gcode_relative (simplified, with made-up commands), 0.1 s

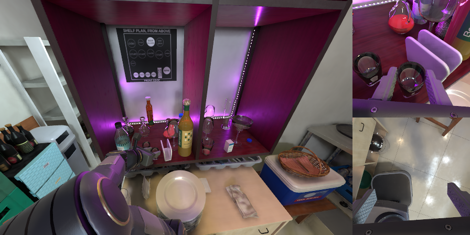R 333 -270 505, 17 0 -99, 0 -100 0, 110. L 171 525 379, 75 42 -51, 48 -88 0, 43. Base. Head 58 30. Camera 19 77 839, 47 73 -50, 84 -54 0

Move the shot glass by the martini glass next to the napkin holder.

T2 G91 G1 X0.1 Y0.0 Z-1.7 A0.0 B0.0 C0.0 S34.5
